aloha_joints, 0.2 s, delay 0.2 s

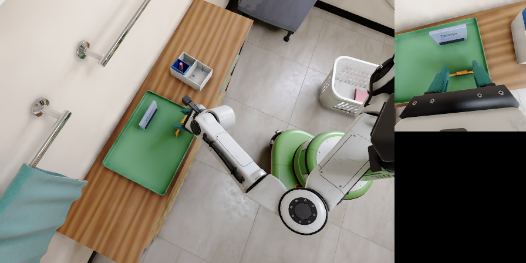R joints -62 75 109 105 -45 -43 139, 850 0 104, 59 -22 -78, -35 -94 0, 56. Torso joints 503. Base. Camera 800 310 937, -2 -31 -95, -99 -10 6
[-1.076, 1.314, 1.905, 1.834, -0.788, -0.758, 2.418, 0.60, 0.503, 0.000, 0.000, 0.000]

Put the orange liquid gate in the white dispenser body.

[-1.065, 1.291, 1.920, 1.808, -0.757, -0.749, 2.415, 0.55, 0.502, 0.000, 0.000, 0.000]
